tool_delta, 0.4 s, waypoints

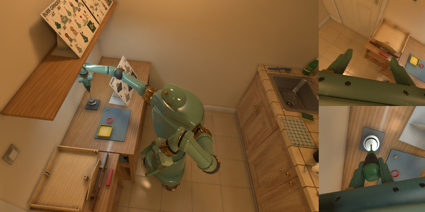R -522 1173 1148, 0 100 -1, 92 1 40, 29. L 1 778 323, -65 75 -17, -25 0 97, 85. Camera 2195, 6 77 64, 100 -7 0

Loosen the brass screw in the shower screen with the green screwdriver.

R504499503499500388471 L501501501500500500500
